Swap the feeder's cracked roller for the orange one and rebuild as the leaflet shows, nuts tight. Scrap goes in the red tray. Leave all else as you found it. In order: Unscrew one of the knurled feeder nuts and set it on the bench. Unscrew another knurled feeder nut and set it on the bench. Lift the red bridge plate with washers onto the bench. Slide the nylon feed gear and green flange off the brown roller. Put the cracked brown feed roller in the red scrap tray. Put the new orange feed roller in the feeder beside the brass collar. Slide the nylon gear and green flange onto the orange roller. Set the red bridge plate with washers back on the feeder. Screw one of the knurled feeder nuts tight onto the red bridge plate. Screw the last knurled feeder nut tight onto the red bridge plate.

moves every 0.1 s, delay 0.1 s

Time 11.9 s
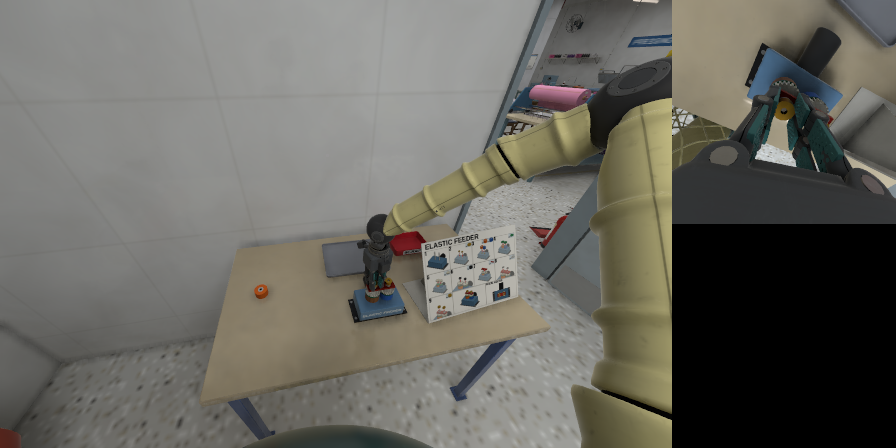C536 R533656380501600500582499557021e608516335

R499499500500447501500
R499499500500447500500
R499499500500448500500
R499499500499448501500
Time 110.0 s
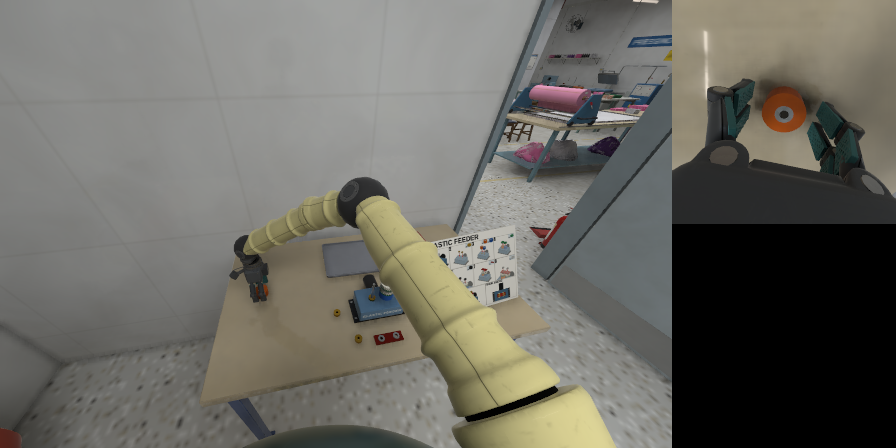C536 R422689397500600500482500598080e515565358

R500500500500499500460
R500500500500499500460
R500500500500500500460
R500500500501500500472
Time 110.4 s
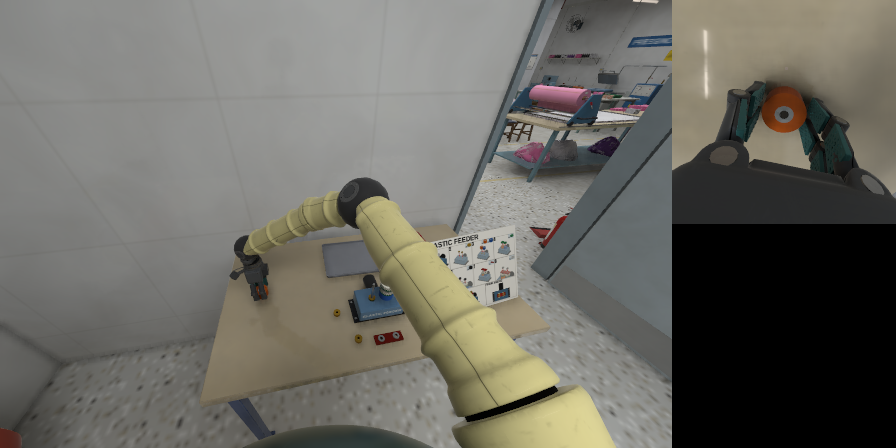C536 R422689397500600500481500598048e515565358

hold
R500500500500500500500
hold
hold
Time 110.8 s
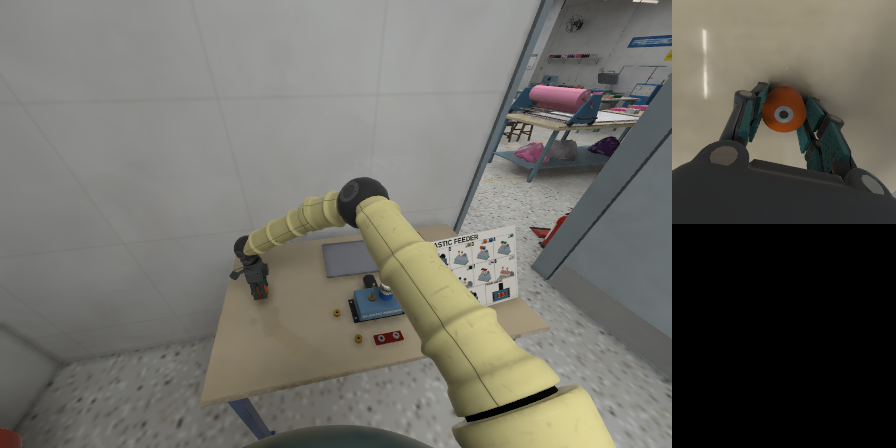C536 R422689397500600500481500598048e515565358

R500496500
R501491499
R508482498
R518474498
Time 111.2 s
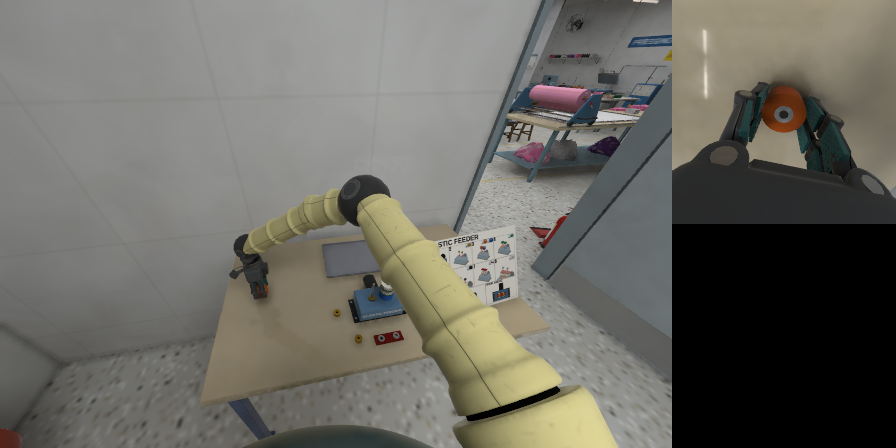C536 R424685396500600501481499598048e517561358

R532470496
R543470494
R550473493e543463500
R553476492
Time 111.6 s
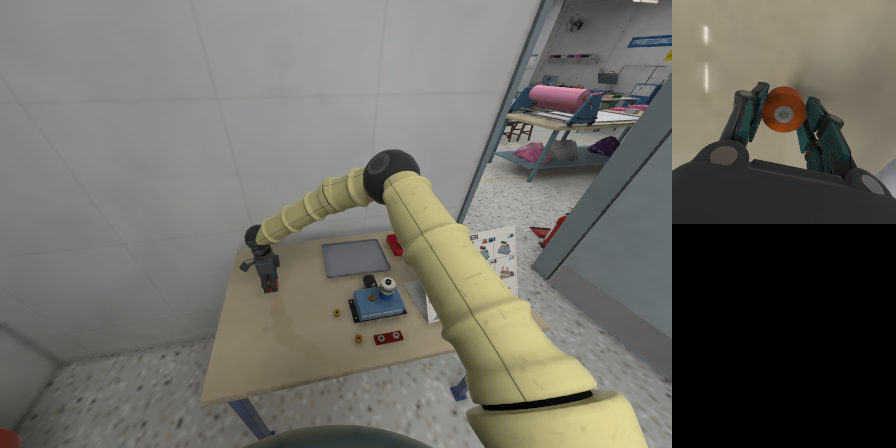C536 R441673394499600501481499598048e533546359

R553479491
R555481492
R556482492e547474493
R556482492e546475490
